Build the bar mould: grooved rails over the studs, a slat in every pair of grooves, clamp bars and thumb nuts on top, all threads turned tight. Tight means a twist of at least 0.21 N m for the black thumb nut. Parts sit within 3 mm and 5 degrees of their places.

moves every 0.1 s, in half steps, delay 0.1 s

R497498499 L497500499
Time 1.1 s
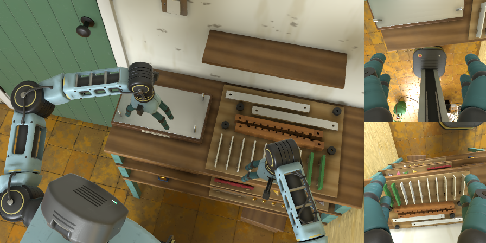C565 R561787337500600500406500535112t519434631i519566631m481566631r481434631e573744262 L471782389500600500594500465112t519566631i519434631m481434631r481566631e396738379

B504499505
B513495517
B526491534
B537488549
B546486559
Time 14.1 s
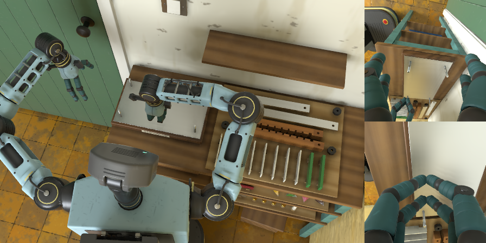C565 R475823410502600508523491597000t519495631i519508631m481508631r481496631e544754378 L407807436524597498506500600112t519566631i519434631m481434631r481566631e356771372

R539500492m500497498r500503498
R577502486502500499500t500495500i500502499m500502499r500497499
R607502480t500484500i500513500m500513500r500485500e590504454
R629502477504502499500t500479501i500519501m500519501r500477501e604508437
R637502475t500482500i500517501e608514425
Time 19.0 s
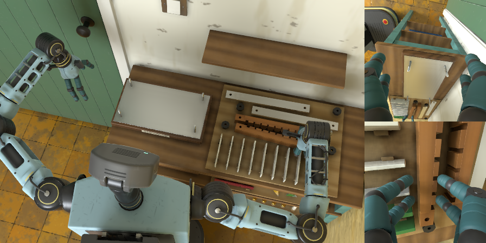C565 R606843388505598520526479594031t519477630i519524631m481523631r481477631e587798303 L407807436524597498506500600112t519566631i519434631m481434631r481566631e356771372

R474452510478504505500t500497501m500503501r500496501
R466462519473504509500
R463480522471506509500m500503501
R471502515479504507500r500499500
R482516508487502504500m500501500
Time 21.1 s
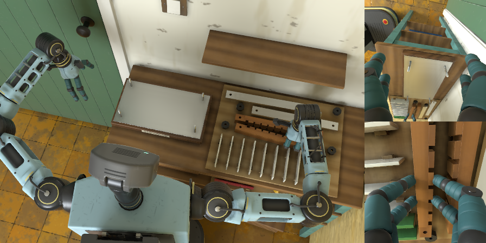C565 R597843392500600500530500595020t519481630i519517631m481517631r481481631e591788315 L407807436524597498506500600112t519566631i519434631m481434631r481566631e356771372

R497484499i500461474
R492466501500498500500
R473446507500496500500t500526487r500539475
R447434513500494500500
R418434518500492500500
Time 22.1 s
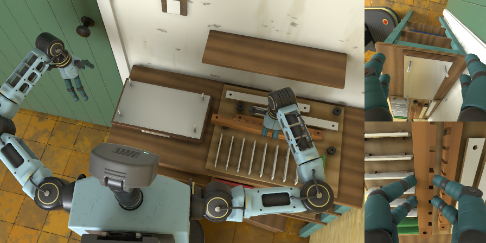C565 R572826397501600501525499597019t518482630i519517631m481517630r481482630e591782322 L407807436524597498506500600112t519566631i519434631m481434631r481566631e356771372

R368474515
R368476515e481448573
R366476516e474440577
R368476515e466438582
R368476513501498502500e458442585
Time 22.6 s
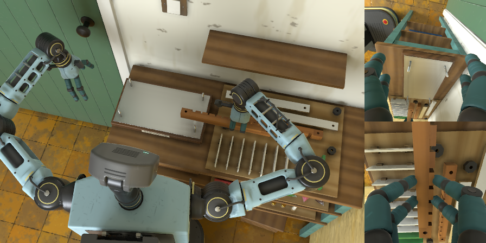C565 R541821402501600500524499597019t518482630i519517631m481517630r481482630e587769340 L407807436524597498506500600112t519566631i519434631m481434631r481566631e356771372

R368476513e448444586
R366478514e440448587
R366480516e431450585
R366482516499500504500e422456584
R368484513e416462577
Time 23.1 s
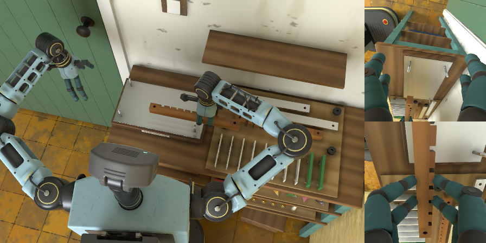C565 R515817405502600500524499597019t518482630i519517631m481517630r481482630e576759356 L407807436524597498506500600112t519566631i519434631m481434631r481566631e356771372

R370488512e410470573
R374496513e406478568
R390510512e416490558
R410524508501498504500e431500547
R442534504
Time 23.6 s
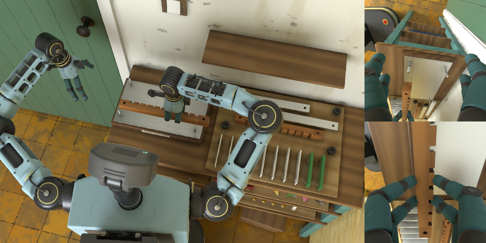C565 R489816408501600500523500597019t518482630i519517631m481517630r481482630e557753371 L407807436524597498506500600112t519566631i519434631m481434631r481566631e356771372

R471536501
R490526501
R497514499
hold
hold
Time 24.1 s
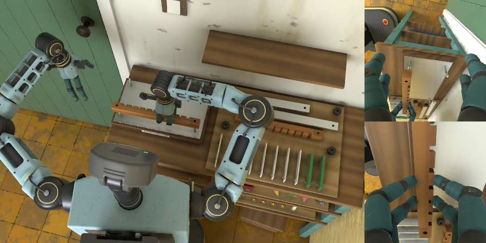C565 R483822408500600500523500597019t518482630i519517631m481517630r481482630e551754376 L407807436524597498506500600112t519566631i519434631m481434631r481566631e355771372

hold
hold
hold
R504498499
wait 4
R501500497
R501504497503500501500
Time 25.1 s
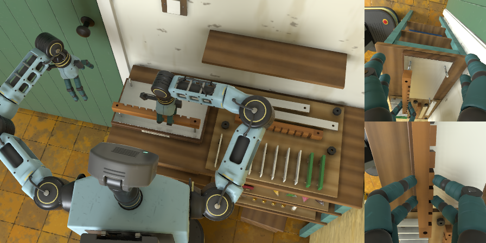C565 R483823409500600500523500597019t518482630i519517631m481517630r481482630e552755376 L407807436524597498506500600112t519566631i519434631m481434631r481566631e355771372

R501508497
R501510497
R501510497
R501510497
R501508497
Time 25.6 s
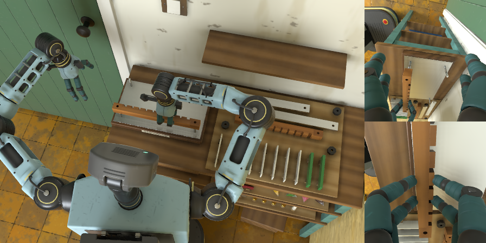C565 R483825409500600501523499597019t518482630i519517631m481517630r481482630e552755376 L407807436524597498506500600112t519566631i519434631m481434631r481566631e355771372

hold
hold
hold
R501512497t500525488i500460473
R501526497
R501542497
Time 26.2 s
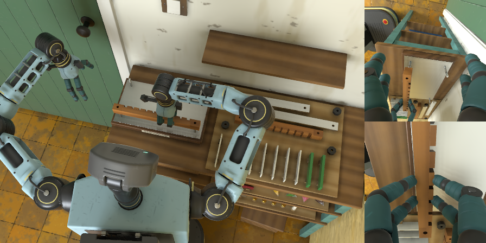C565 R483827408500600501523499597019t518482630i519517631m481517630r481482630e552757377 L407807436524597498506500600112t519566631i519434631m481434631r481566631e355771372

R501548497
R501548497e492514509
R501540496e492510507
R498526488e495506504
R497512478503502501500
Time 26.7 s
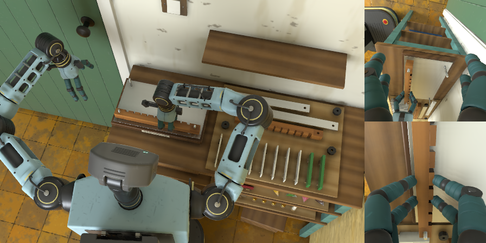C565 R483837408500600501523499597019t518482630i519517631m481517630r481482630e550759378 L407807436524597498506500600112t519566631i519434631m481434631r481566631e356771372

R493504466
R490502455500504500500
R488502449t500524487i500459473m500460474r500536476
R489500451
R492500461496500501500
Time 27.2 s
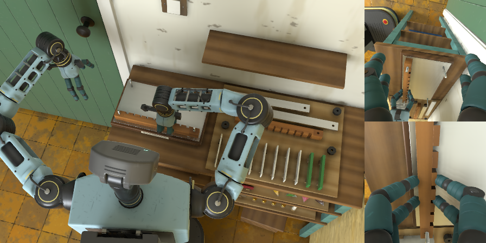C565 R482838405500600503525497597019t518486629i519521631m481520631r481486629e551758378 L407807436524597498506500600112t519566631i519434631m481434631r481566631e355771372

hold
R497500484
R500500494
R503500503
R503500510
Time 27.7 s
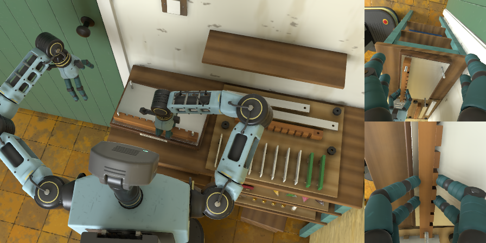C565 R481838402500600503526497597019t518487628i519522631m481520631r481486629e550758378 L407807436524597498506500600112t519566631i519434631m481434631r481566631e355771372

hold
hold
Ri500458474m500461475
R503500503
hold
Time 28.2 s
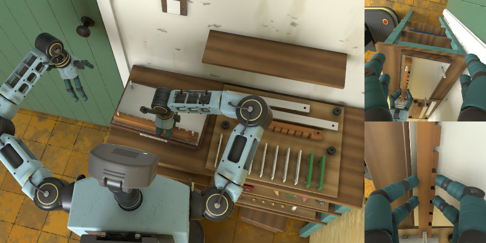C565 R482838403500600501525499597019t519485629i519520631m481518630r481484629e550759378 L407807435524597498506500600112t519566631i519434631m481434631r481566631e356771372

R503500503500500500500i500459475m500461476
R503500501500504500500
R501500502500506500500t500518492i500468484m500469484r500530484
Rt500507498i500488496m500489496r500511496
R503502501t500499500i500502500m500501500r500499500
R503502501500502500500t500498500i500504500m500503500r500497500
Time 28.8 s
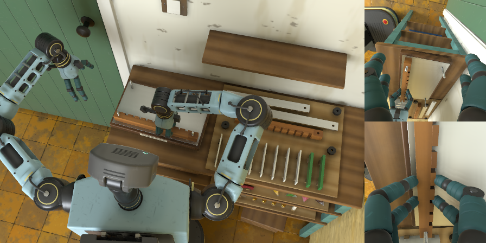C565 R482838403500600501528499596021t518483629i519520631m481519631r481482630e550759378 L407807436524597498506500600112t519566631i519434631m481434631r481566631e356771372

Rt500498500i500504500m500503500r500498500
hold
R502496499
R501482497t500501499
R503464497r500500499
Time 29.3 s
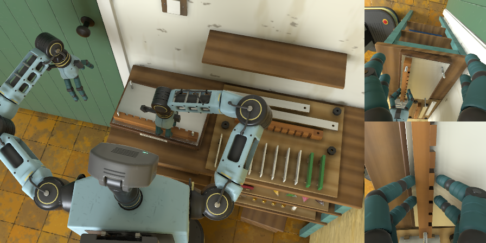C565 R482838404500600501529499596028t518479630i519524631m481522631r481479630e550759378 L407807436524597498506500600112t519566631i519434631m481434631r481566631e356771372

R516446499e517476482
R537438499m500501500r500499500
R571444500500498500500t500497501m500502500r500498501
R606460502t500496502r500497501
R630478505501498497500t500496502r500497501
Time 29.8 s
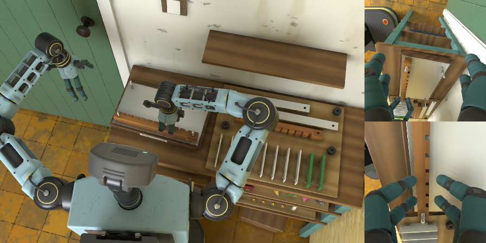C565 R489827404500600501528499596029t518479629i519524631m481523631r481478630e560756371 L407807436524597498506500600112t519566631i519434631m481434631r481566631e356771372

R642494503501498497500m500501500e593522424
R644504502501498497500i500501500e588528419
R645510502501498497500e580536416
R644516504503498497500t500499500e570544417
R644520504503498497500e560548418
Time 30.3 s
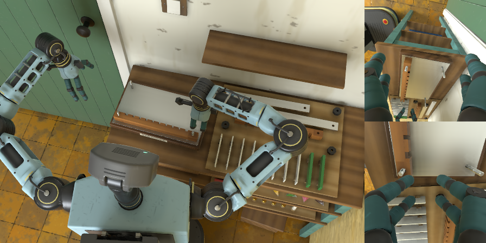C565 R519826405499600503527497596032t518476631i519525631m481524631r481476631e579763353 L407807436524597498506500600112t519566631i519434631m481434631r481566631e356771372

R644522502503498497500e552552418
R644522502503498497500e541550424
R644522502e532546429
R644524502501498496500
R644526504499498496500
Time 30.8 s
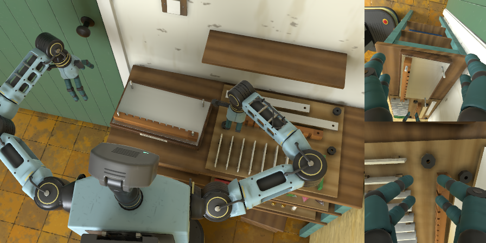C565 R550831407500600505525495597033t518475631i519525631m481524631r481476631e589774336 L407807436524597498506500600112t519566631i519434631m481434631r481566631e356771372

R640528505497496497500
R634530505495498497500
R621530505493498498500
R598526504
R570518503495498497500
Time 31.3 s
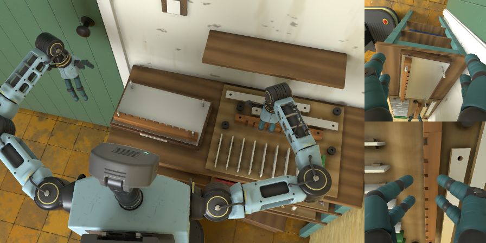C565 R576836408499600503524498597033t518475631i519525631m481524631r481476631e590778331 L407807436524597498506500600112t519566631i519434631m481434631r481566631e356771372

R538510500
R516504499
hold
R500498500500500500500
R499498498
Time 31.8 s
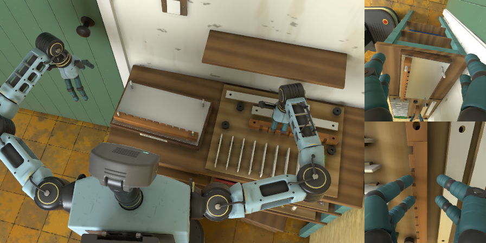C565 R585839408500600500523500597033t518475631i519525631m481524631r481476631e590778332 L407807436524597498506500600112t519566631i519434631m481434631r481566631e356771372

hold
R501498497m500501500r500499500
R512494492
R528488483502500499500i500499500m500499500r500501500
R558478471504500499500i500499500m500500501r500500501
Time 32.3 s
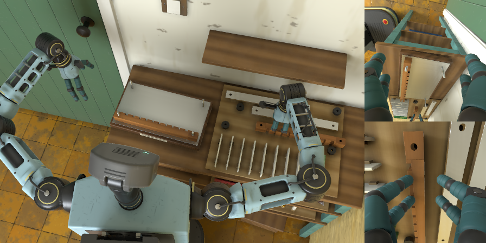C565 R587838408500600500523500597033t518475631i519525631m481525631r481475631e590779331 L407807436524597498506500600112t519566631i519434631m481434631r481566631e356771372

R580472462i500499500
R586480462i500501500
R576494467497500499500i500501500
R550512480496500499500m500500499
R528524489
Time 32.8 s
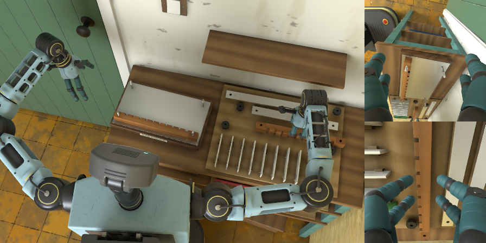C565 R602835401500600501522499597033t518475631i519525631m481525632r481475632e591781325 L407807435524597498506500600112t519566631i519434631m481434631r481566631e356771372

R511520494
R503510497
hold
hold
hold
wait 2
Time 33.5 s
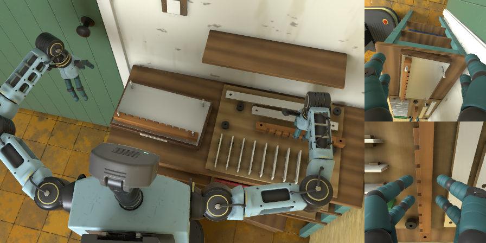C565 R605838401500600500523500597033t518475631i519525631m481525631r481475632e591781325 L407807436524597498506500600112t519566631i519434631m481434631r481566631e356771372

R496498499
hold
hold
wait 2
R499506496
R499514496
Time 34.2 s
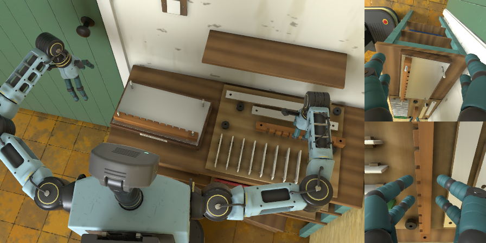C565 R604838401500600500523500597033t518475631i519525631m481525631r481475632e591781325 L407807436524597498506500600112t519566631i519434631m481434631r481566631e356771372

R498522494
R498522494t500504500i500495500m500496500r500506499
R497516497
R497508499t500504500i500495500m500496500r500506499
Rt500504500i500495500m500496500r500505500
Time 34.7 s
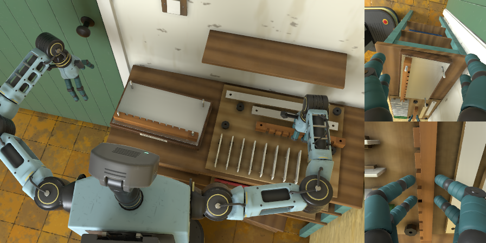C565 R604843400500600500523500597026t518479631i519521631m481521631r481480631e591782325 L407807436524597498506500600112t519566631i519434631m481434631r481566631e356771372

Rt500504500i500495500m500496500r500499500
Rt500499500i500499500m500501500r500501500
Rt500510496i500483493m500484494r500517493
Rt500521491i500468484m500469485r500533484
R499496498t500528486i500459474m500460476r500541474
R497482499t500526486
R490464501m500462476
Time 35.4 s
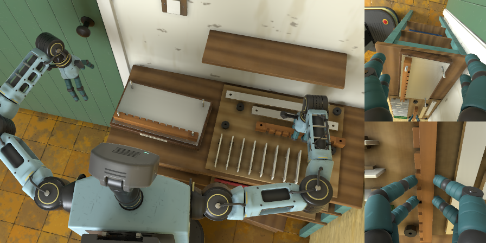C565 R604843400500600500522500597019t518483630i519518631m481518630r481483630e591782325 L407807436524597498506500600112t519566631i519434631m481434631r481566631e356771372

R468446506t500525487i500460474
R442436514502498499500
R411436524504498499500
R390444529504498499500
R376454531504498499500
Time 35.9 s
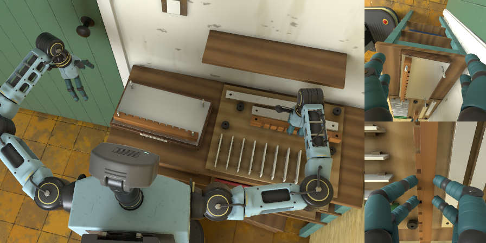C565 R596833403500600501522499598019t519483630i519518631m481518630r481483630e591781325 L407807436524597498506500600112t519566631i519434631m481434631r481566631e356771372

R369462531504498501500
R367468532506498500500e489466545
R365472531507500502500
R366472533508500499500
R365474531506502500500
